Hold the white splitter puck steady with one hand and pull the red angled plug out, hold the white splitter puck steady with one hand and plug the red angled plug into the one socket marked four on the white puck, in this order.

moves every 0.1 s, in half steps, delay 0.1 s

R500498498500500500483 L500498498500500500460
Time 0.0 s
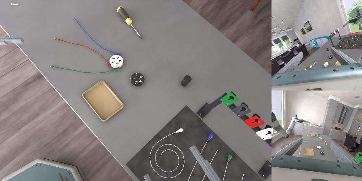C567 R536638260450507587586495550128e528693156 L430632358599507509507531405128e338704327

R494506511 L504506499501500506460
R487518533498500498476 L513518504502502514460
R475534561496500499500 L524536508504504526460
R469548586493500497483 L533552513506506536460
R462558603491500497500 L540562512507506543463
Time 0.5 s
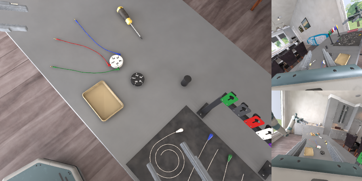C567 R533642267450509586586495550079e528693159 L433635359598516508503532405034e337701329

R461564610491500497500 L542566509510506547500
R460566612491500497500 L543566505512506549500
R460564612491500497500e476516577 L543566505512508549500
R459564610491500495500e474514579 L545566503510510547500
R460564612491502495500 L545566503510510547500
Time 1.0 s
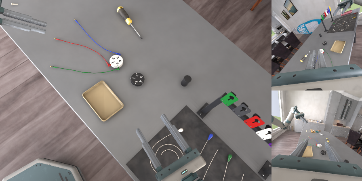C567 R525655290450515585586497551076e525696173 L442649361588547505486537408010e331685340

R461564610491502495500 L545566503509510545500
R463562605 L543564501509510545500
R466554593493502497500 L536556500508510539500
R473542573 L527542502507508531500
R479530556495500497500 L518532501504506524500e511400531
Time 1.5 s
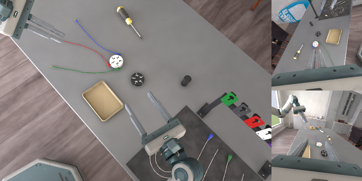C567 R518668312450520584586497551076e519698188 L452663362570572503467535412010e330658353

R483524543496500499500 L514524502503504518500e528446524
R484524541496500499500 L514522500501504516500
R485526543496502499500 L516524501503504518500
R478534562495502497500 L524538500502508526500e605568525
R471546582493502497500 L535550500504512534500e640576528
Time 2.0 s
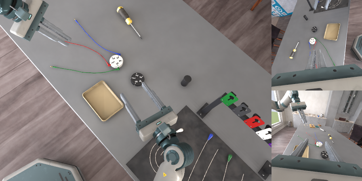C567 R514674323451523584586498551076e517697196 L455669363558581502460531414010e336647359

R464556599493500497500 L544558499503514540500
R463562607491500497500 L549562500503516544500
R461564610491500497500 L549562500503516546500e647522517
R459562610491502495500 L547564500503518546500e636494514
R459562610491502495500 L545564501503518546500e626476512
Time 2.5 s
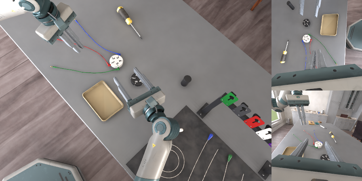C567 R507686344451529582586499552076e511694211 L465682364533595498444517419010e365659364

R459562610491502495500 L543564501501518546500e623466508
R464558603 L541560501501516542500e612470502
R466554593493502497500 L537552502500514536500e603472497
R475540569493502497500 L529540501499510529500e580478495
R481526548 L518524499499508518500e556480497
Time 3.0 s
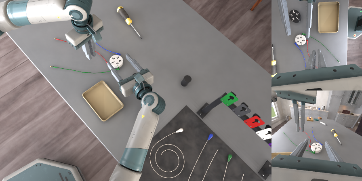C567 R499699366451534581586500552076e501685231 L473696365502600495432498427010e389653365

R490512524 L510512498500504510500e532490497
Le518492499
hold
hold
hold
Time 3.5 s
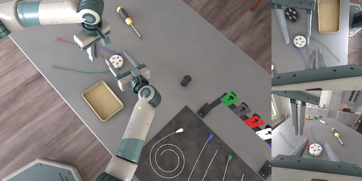C567 R498702371452535580586500551076e498680237 L475698365495600495430493429010e396651365

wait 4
R499496492 L499496494
R497494492
hold
L499496496
hold
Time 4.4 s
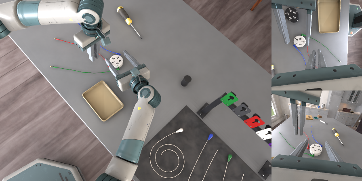C567 R498701371452535580586500551076e498680237 L475698365495600495430493429010e396650365

hold
R499504496
R499512496
R499520496500500498500
R499524496
R499522496
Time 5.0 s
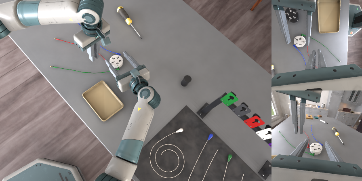C567 R498704371452536580586500551076e497680237 L475698365495600495430493429010e396650365

R499518496
hold
hold
hold
R499498496500500500469
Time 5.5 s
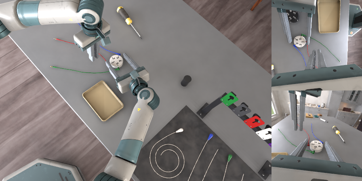C567 R498707371452536580586500551076e497681237 L475698365495600495430493429010e396650365

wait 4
R497496496
hold
hold
R496496488500494500500
R494496479500488500500 L501498496
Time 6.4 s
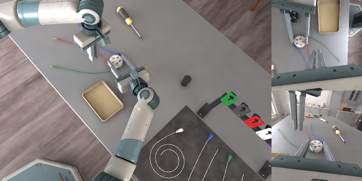C567 R498707371452536580586500551058e497681238 L475698365495600495430493429010e396650365

R490496463500480500500 L512510488e514498498
R486496454500474500500 L525526482e522494496
R486496454500474500500 L534540474e530494495
R490496461500478500500 L538544473502500500500e534494495
R492496475500486500500 L533538476e527500494
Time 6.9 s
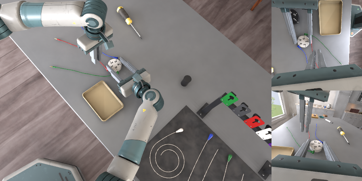C567 R496707365442536573579500562058e499678238 L479702363495600495430493429010e398650365

L521526482e523502494
L511514490
hold
hold
hold
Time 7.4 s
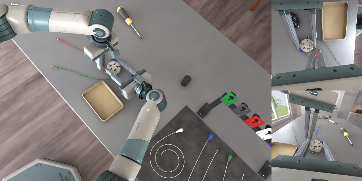C567 R495707362438536570575500567058e499676238 L483707360495600495430493429010e402649364

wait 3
L499504496
L498510498
L498518498
L498520498
L500520498
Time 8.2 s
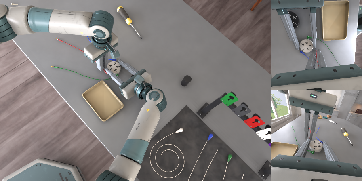C567 R495707362438536570575500566058e499676238 L483709360495600495430493429010e401650364

L500516498
L501510496
L503504491
L504500489
L504498489
